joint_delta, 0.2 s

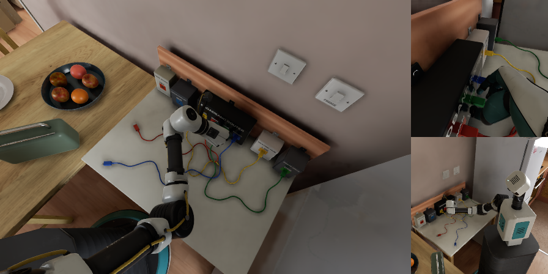R joints 12 39 76 -10 -95 144, 375 -661 59, 34 -45 -83, -80 -60 0, 15, tips 15 26 124, 15 68 126, 7 43 73, -10 40 63, -22 39 58. Torso joints 353. Base. Camera 66 -440 787, 38 -17 -91, -27 -96 7

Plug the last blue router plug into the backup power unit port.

R478515555518468498516t500489500i500511500m500500501r500500502l501500502 B500500500
